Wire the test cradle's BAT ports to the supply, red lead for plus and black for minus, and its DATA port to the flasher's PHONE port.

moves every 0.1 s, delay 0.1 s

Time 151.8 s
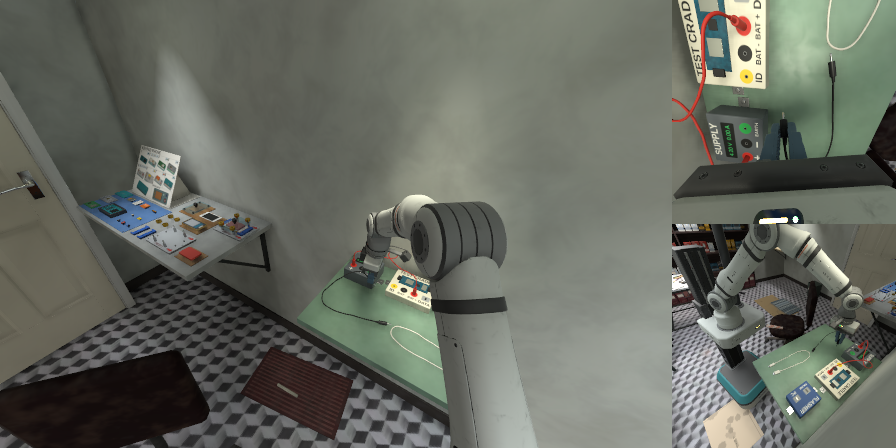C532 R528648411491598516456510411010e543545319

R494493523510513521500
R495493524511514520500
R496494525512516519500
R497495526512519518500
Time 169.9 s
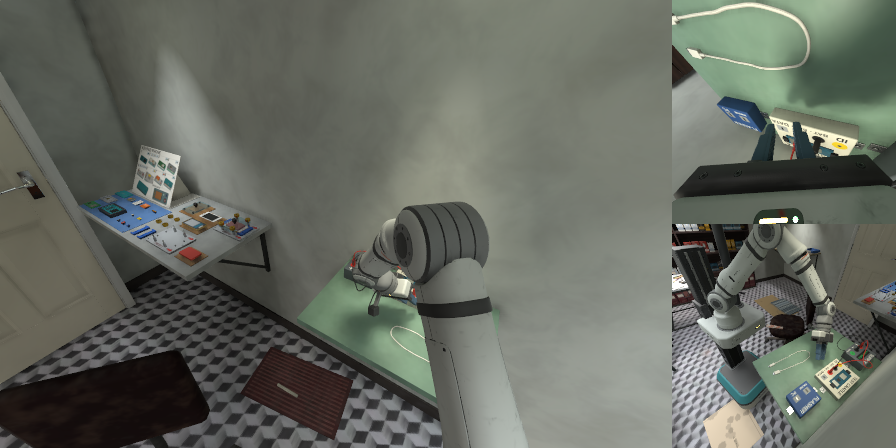C532 R560657389566573514431553549024e535545318

R516500462468483497500
R517501462468483499500
R517501463468483501500
R517501462469483502500
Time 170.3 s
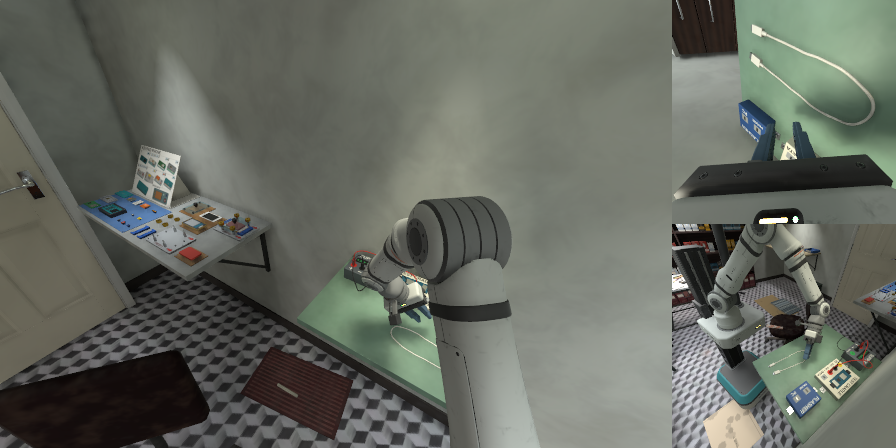C532 R566656374567575498425567504024e538541314

R517502463469484504500
R517503463469484506500
R517503464468485507500
R516504464469485509500
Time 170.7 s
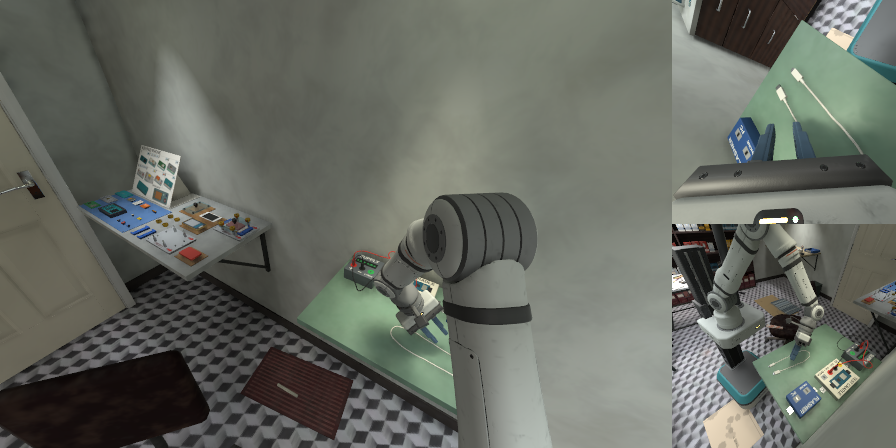C532 R573657358564574480425553460024e542539312

R515505465470486511500
R514506468472486513500
R513506472474487513500
R510508478478490512500
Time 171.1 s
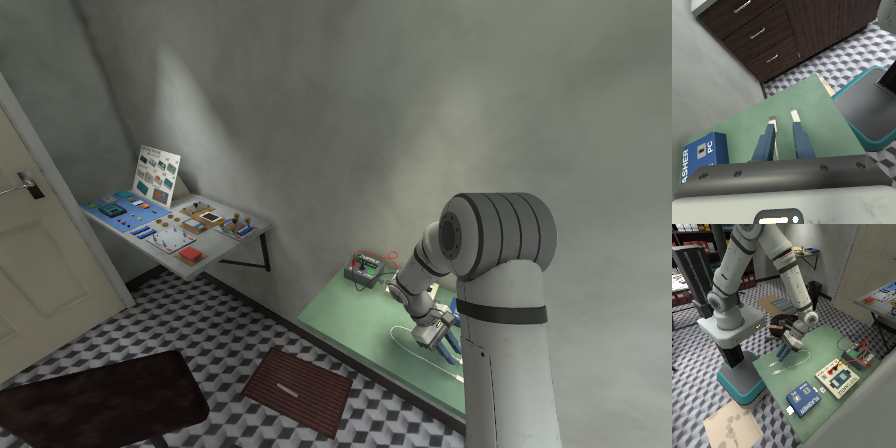C532 R578658345557573463431519431024e547539312

R508510484483493509500
R505511491489496506500
R503511496
R502510500
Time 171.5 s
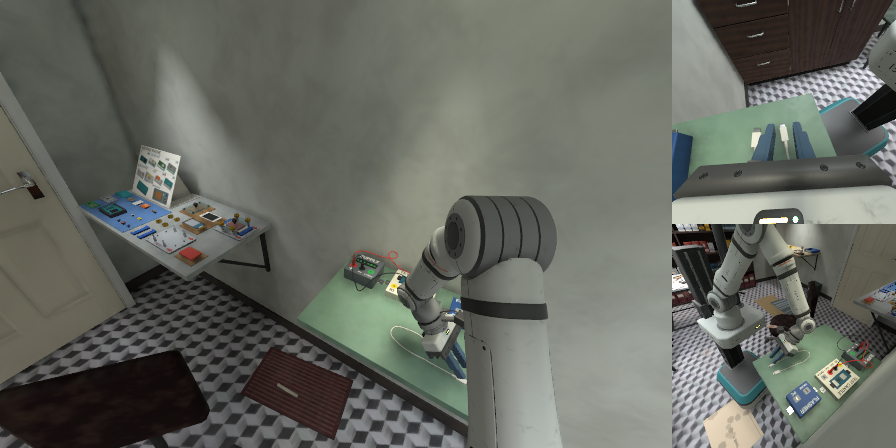C532 R580662340553571454435500424024e549542315

R501508501
hold
hold
hold
R502506501500497500500
